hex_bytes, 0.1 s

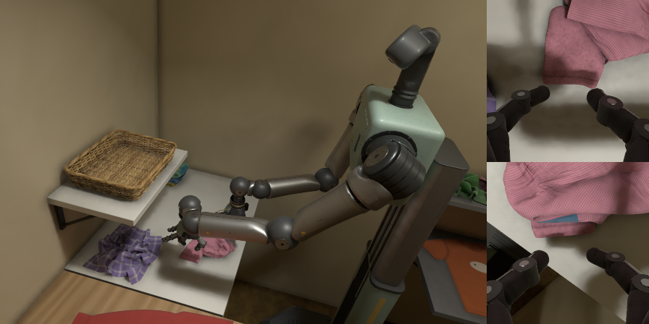R 80 968 984, -1 100 -1, -57 0 82, 37, tips 0 -28 145, 23 102 129, 0 26 146, -23 100 132. L -80 952 876, 2 98 20, 95 5 -32, 36, tips 0 28 145, 23 -100 132, 0 -26 146, -23 -99 132. Base. Camera 1833, 7 53 84, 99 -13 0

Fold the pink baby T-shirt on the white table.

81C7FD8627E98557D0B798007DA8068008147DF8008328118008137F28127FD8877EA8227E3B9A8008268068007F27F88007C680D800800800800800800
